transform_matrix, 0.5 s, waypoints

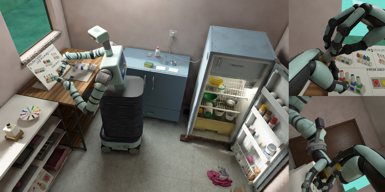R 510 46 981, 30 65 -70, -25 76 60, 3, tips 4 34 101, 22 46 103, 3 54 106. L 546 29 931, 38 -81 -45, -86 -13 -49, 0, tips 13 -14 104, 15 -21 74, 4 -28 57. Base. Camera -283 1532 2125, 2 -74 -67, -100 -6 3
right matrix: -0.920 -0.248 0.305 0.510 0.011 0.759 0.651 0.046 -0.393 0.602 -0.695 0.981; gripper: 0.003; thumb: 0.004 0.034 0.101; index: 0.022 0.046 0.103; middle: 0.003 0.054 0.106
left matrix: -0.342 -0.861 0.376 0.546 -0.574 -0.126 -0.809 0.029 0.744 -0.493 -0.451 0.931; gripper: 0.000; thumb: 0.013 -0.014 0.104; index: 0.015 -0.021 0.074; middle: 0.004 -0.028 0.057
base: 0.000 0.000 0.000

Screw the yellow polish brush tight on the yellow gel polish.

right matrix: -0.917 -0.252 0.308 0.510 0.010 0.760 0.650 0.046 -0.398 0.599 -0.695 0.983; gripper: 0.006; thumb: 0.004 0.032 0.102; index: 0.022 0.048 0.104; middle: 0.003 0.056 0.106
left matrix: -0.345 -0.855 0.387 0.545 -0.578 -0.131 -0.805 0.028 0.739 -0.502 -0.449 0.929; thumb: 0.013 -0.014 0.105; middle: 0.004 -0.032 0.053
